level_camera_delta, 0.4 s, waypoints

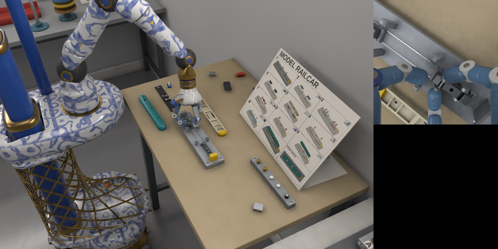R -14 914 1006, 5 94 -34, -43 33 84, 22, tips 0 -19 131, 18 8 132, -17 8 132. Base. Camera 950, -2 67 74, 100 3 0

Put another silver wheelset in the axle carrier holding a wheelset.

R500506501506500488485t500500500i497500499m504500498
